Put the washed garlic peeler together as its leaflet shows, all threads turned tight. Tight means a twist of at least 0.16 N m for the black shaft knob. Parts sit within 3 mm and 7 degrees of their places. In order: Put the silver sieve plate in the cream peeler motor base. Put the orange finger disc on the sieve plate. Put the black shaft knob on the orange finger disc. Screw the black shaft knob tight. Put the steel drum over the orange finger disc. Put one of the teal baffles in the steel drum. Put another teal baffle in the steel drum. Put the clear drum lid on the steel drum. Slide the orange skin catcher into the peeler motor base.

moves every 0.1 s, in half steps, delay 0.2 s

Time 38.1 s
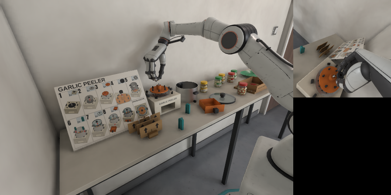C525 R510566461500600501422501438020t521543676i534585678m508585678r486561580l469560572e584514396

hold
R504504493499500502500t500511497r500501499
R509514487497500503500t500509498i499495499m500496499
R511516487
R508514490
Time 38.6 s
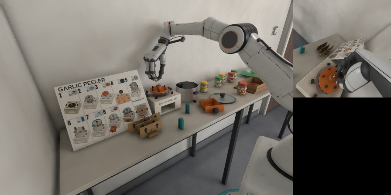C525 R510567460499600500422500438020t521543677i534585677m509584677r486561580l469560572e585513396

R505512495
R501512498
R501512498
R501512498498500500500
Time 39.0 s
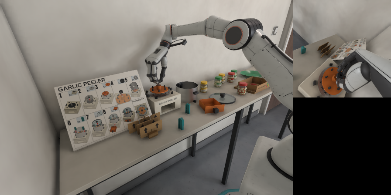C525 R511570458499600499422499438021t520543677i534585678m509585678r486561579l469560572e586510394

hold
Rt501511497i499495498m500495498
Rt501513497i499494498
Rt501514496i499493498m500494497
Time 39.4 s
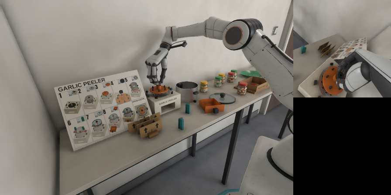C525 R512572458499600499422498438021t520543677i534585678m509584678r486561579l469560572e586511394

R501502498500502500500
R501502498500518500500
R502502500500542500500t502514497
R502502500500562502500
R502502500500574502500
R502502500502580501500
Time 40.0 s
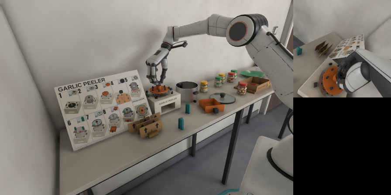C525 R511572458499600498414498450020t520542676i534584678m509584677r486561579l469560572e589506390

R501502498502580501500
R501500498502576501500
R501500498502568501500
R501500498502560501500
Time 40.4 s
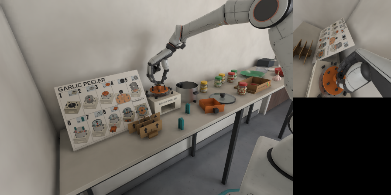C525 R511572458499600499400499504020t520543677i534584678m509584677r486561579l469560572e597492374

R501502498502554501500
R501502498502548501500
R501500498502546500500
R501502498502544500500
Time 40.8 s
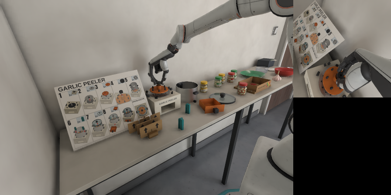C525 R512572458498600499413499549020t520543677i534584678m509584677r486561579l469560572e601487363

R501502498502544500500
R501502498502544500500
R500502498501544498500
R500502498501544498500t504514497i498493498
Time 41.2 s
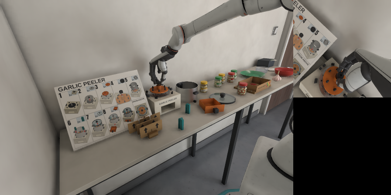C525 R512572458498600500434498575020t520543677i534584678m509585677r486561579l469560572e602485358

R500502498500548500500
R501502498500556500500
R500502498500562498500
R500502498500570498500
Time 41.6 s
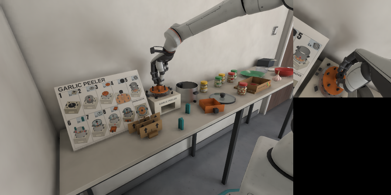C525 R512572458498600501464498593020t520543677i534585678m509585677r486561579l469560572e600485356

R500502498500580498500
R499502496500586498500
R499502496499584496500
R500502498499582496500
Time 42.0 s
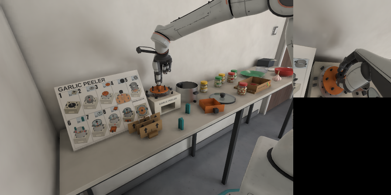C525 R512572458498600501516499599020t521543677i534585678m509585677r486561579l469560572e591488359

R500504498500578498500
R500504498498572499500
R500502498498560499500
R500504498498544499500
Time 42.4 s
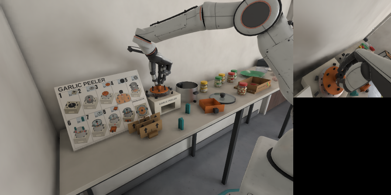C525 R512572458500600503569498572020t521543677i534585678m509585677r486561579l469560572e576498368

R501504498498524499500
hold
hold
R500502498500498500500t501511497m500495498
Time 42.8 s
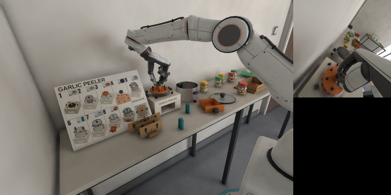C525 R512572458501600502589498545020t521544677i534585678m509585677r486561579l469560572e567509375

Rt500505499i499497499m500498499
R501502498498498500500t500499500i500501500m500501500
R501502498498492500500t500499500i500501500m500501500
R501502498500470500500t500498500i500501500m500502500
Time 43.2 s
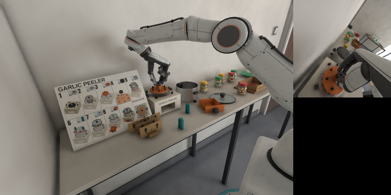C525 R512572458501600502589498546021t521543677i534586678m509585677r486561579l469560572e567509375

R500498498500448500500t500498500i500502500m500502500
R501494496500430502500t500496500i500504500m500505500r500500501l500500501
R501492498500422502500i500507499m500507500r500499502l500499502
R501492498500416502500i500505499m500507500r500497508l500498506
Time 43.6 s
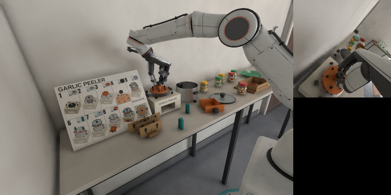C525 R512573458502600501577498563026t521541677i534589679m509587677r486561579l469560572e571503371

R500494498500414502500i500502500m500503501r500498505l501497509
R502494500501414504500t500501500r500498509l501498505
R504492499501416504500m500499500r500498507l501500502
R506494499501422504500r500499506l501500502
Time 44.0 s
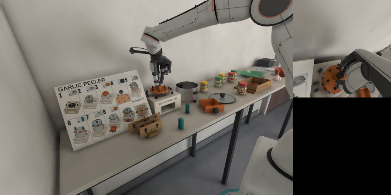C525 R511573457502600499526500597035t521538677i534595678m509595678r486559586l469557578e587490361

R504494501503434503500
R504494501503444503500r500500502l500500502
R504496501501450504500l500500502
R505496503500452502500
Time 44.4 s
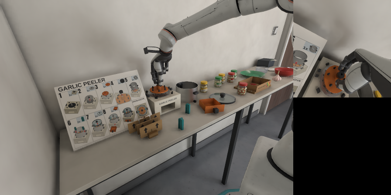C525 R512572457501600500468501595034t521539677i534594678m509594678r486557593l470557582e598485356

R505496503500454502500
R504496501500454502500l501499501
R504496501500454502500
R502496501499454502500
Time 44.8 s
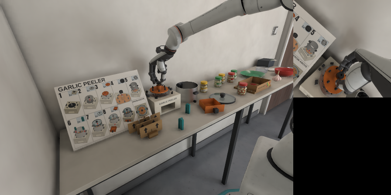C525 R512572457501600500433500574034t521539677i534594678m509594678r486557594l469556583e601485358

R502496501499450502500
R502498501500446502500
R502496501500444502500
R502498501498440500500
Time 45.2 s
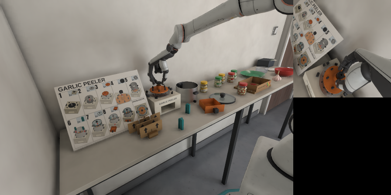C525 R512572458501600501413501550034t521539677i534594678m509594678r486557594l470556584e601486362

R502498501498432500500
R502500501498426500500
R502498501498430500500
R502498500498440500500
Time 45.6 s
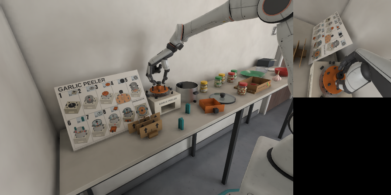C525 R512572458500600501400500506034t521539677i534594678m509594678r486557594l470556584e597491372

R502498500498460500500
hold
hold
hold
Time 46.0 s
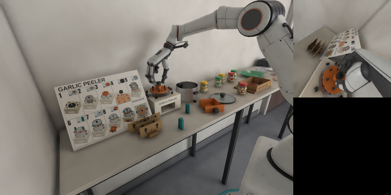C525 R512572458499600502407500463034t521539677i534594678m509594678r486557594l470556584e592500384

R502498500498502499500t500502500i500498500m500499500
Rt500506500i500494500m500495500
R502498500500502500500
R501498498500504500500t500505500i500494500m500495500
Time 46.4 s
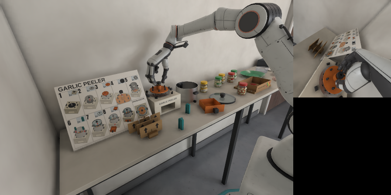C525 R512572458500600500407500462033t521539677i534594678m509594678r486557594l470556584e591501385

R501498498t500500499i500494500m500495500
R501498498500506500500i500499499m500499500
R501500498500528500500t501507498i499497499m500499499r500500499
R502498500500552500500t502514497i499495498m500497498r500500496l500500497
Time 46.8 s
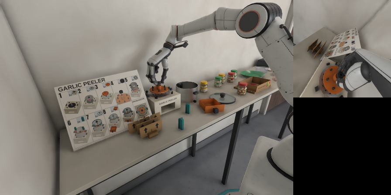C525 R512572458500600500407500464023t521543677i534587679m509588678r486557594l470556584e592500385

R501496498502568501500t502518496i499493498m499494497l501500496
R501496498502574501500t502516496m499493497r500500496l501501496
R501496498502572501500t502515496r500500496l501501496
R500496498502562501500r500500496
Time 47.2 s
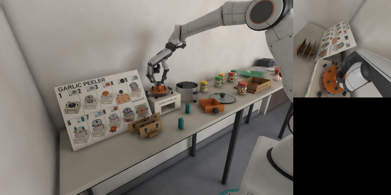C525 R512572458501600499400501497021t521545676i534587678m509588677r486557591l470556582e596493376

R500494498502554501500i498493498r499500496l500501497
R500496498502552500500r499501496l500501497
R501496498504552499500
R501496498504550499500r500501496l500501497
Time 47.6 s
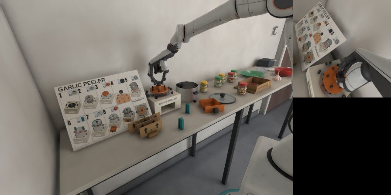C525 R512572458500600499410501544020t521546676i534586678m509588677r486557586l470557577e600487364

R500496498502548500500
R500496498502546500500
R500496498502546500500r500502498l500501499
R500496498501548498500
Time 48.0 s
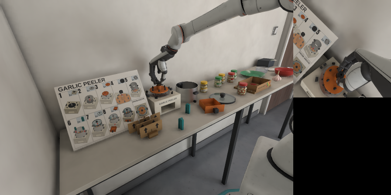C525 R512572458500600499433501574020t520546676i533586678m509588677r486558582l469558574e601485358

R500496498501552498500
R500496498502552500500r499502499
R500496498500562500500
R500496498500574498500
